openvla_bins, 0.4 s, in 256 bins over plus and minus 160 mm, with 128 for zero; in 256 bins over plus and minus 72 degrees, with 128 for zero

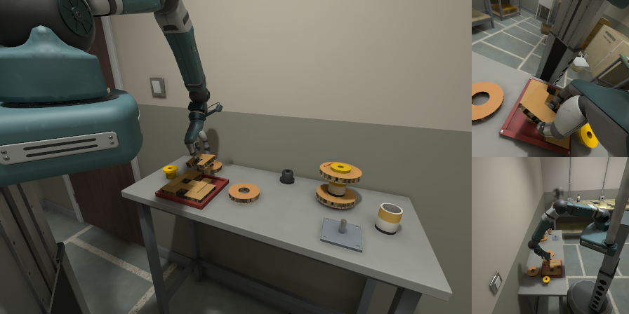R -125 -2 841, 33 87 37, -59 50 -64, 18, tips 15 23 124, 15 68 125, 6 44 67. Base. Camera 439, -1 -92 -38

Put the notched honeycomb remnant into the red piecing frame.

147 164 147 118 103 140 8 128 128 128 128 128 128 128 128 128 128 128 128
